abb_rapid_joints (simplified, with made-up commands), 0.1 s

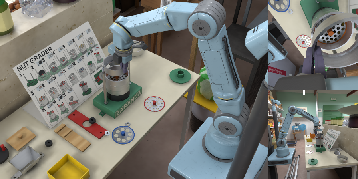R joints -13 17 -3 103 -18 70 -91, 506 88 218, 0 0 -100, 99 -14 0, 3. Torso joints 503. Base. Camera -159 844 1091, 45 -55 -70, -78 -63 0
MoveAbsJ [-13.1,17.1,-2.6,103.5,-18.2,69.7,-90.8], v10, fine, tool0;
g_MoveTo 3.1;
Set_torso [503.3];
Set_base [0.0,0.0,0.0];

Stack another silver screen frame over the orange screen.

MoveAbsJ [-13.1,16.8,-2.5,104.4,-17.8,69.2,-90.5], v60, fine, tool0;
g_MoveTo 0.0;
Set_base [-0.1,-0.1,0.0];
